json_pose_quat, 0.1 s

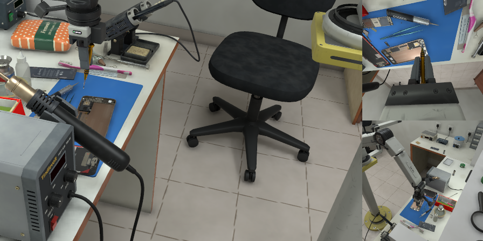R 625 0 99, -3 0 -100, 0 -100 0, 9. Camera 297 784 581, 11 -80 -59, -97 -21 11
{"arm": {"position": [0.625, 0.000, 0.099], "rotation": [0.001, -1.000, 0.000, 0.017], "gripper": 0.009}}

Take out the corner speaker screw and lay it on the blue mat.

{"arm": {"position": [0.616, -0.003, 0.096], "rotation": [-0.001, -0.998, 0.004, -0.063], "gripper": 0.000}}
